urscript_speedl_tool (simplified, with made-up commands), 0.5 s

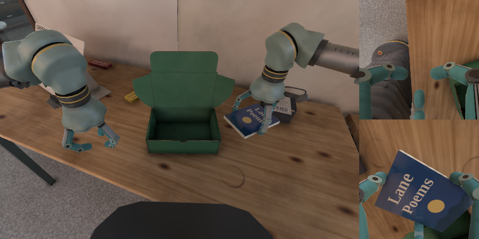R 255 398 413, 1 100 0, -90 0 -45, 116, tips 0 -65 147, 56 31 147, -60 34 147. L -217 373 286, 0 100 0, -14 0 99, 40, tips 0 28 133, 24 -14 133, -25 -14 132. Base. Head 2 45. Camera 521, 0 70 71, 100 0 0

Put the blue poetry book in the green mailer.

right: speedl(in_tool([-0.103, 0.258, -0.002, 0.00, 0.00, 0.72]), a=5)
right: rq_move(73)
right: set_thumb([0.000, 0.000, 0.000])
right: set_index([-0.003, 0.000, 0.000])
right: set_middle([0.000, 0.000, 0.000])
left: speedl(in_tool([0.001, 0.000, 0.000, 0.00, 0.00, 0.00]), a=5)
left: rq_move(183)
left: set_thumb([0.000, 0.000, 0.000])
left: set_index([0.000, 0.000, 0.000])
left: set_middle([0.000, 0.000, 0.000])
set_base([0.000, 0.000, 0.000])
set_head([0.00, 0.00])
